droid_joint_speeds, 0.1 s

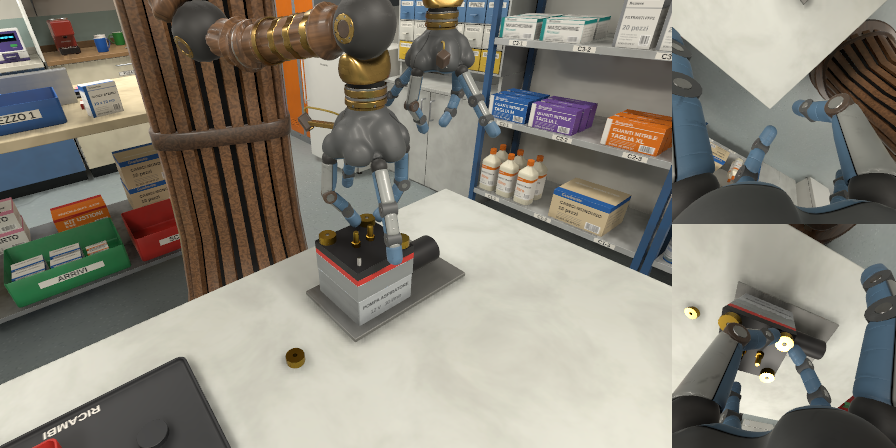R joints -85 33 54 79 -26 -98 -60, 483 252 134, 0 0 -100, -3 100 0, 21, tips 0 -21 178, 126 0 171, 3 20 178, -125 0 172. L joints -43 -56 52 137 41 -94 124, 259 462 199, 0 0 -100, 40 -92 0, 39, tips 0 30 179, 144 0 160, 0 -29 179, -146 0 158. Torso joints 601. Camera 1040 97 472, -84 15 -52, 21 98 -5

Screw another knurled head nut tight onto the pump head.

[0.00, 0.01, -0.01, 0.01, 0.00, -0.01, 0.00, 0.89, 0.000, 0.000, 0.000, 0.000, 0.000, 0.000, -0.001, 0.009, 0.002, 0.000, 0.000, 0.000, 0.00, 0.00, 0.00, 0.00, 0.00, 0.00, 0.00, 0.80, 0.000, 0.000, 0.000, 0.000, 0.000, 0.000, 0.000, 0.000, 0.000, 0.000, 0.000, 0.000, 0.000]
